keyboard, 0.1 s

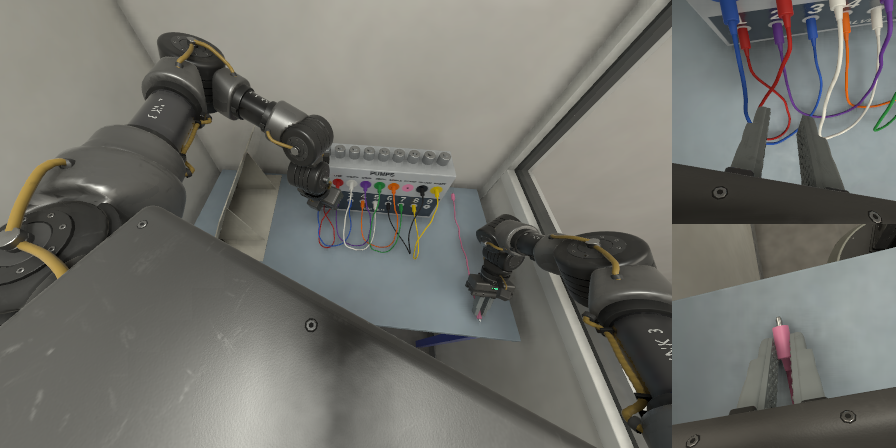R 451 743 138, -6 82 -57, -99 0 10, 12. L -25 557 416, 16 94 31, 88 0 -47, 25. Base. Head 28 58. Camera 1608, 0 85 53, 100 0 0

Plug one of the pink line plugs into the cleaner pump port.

R> r4 q1 x12
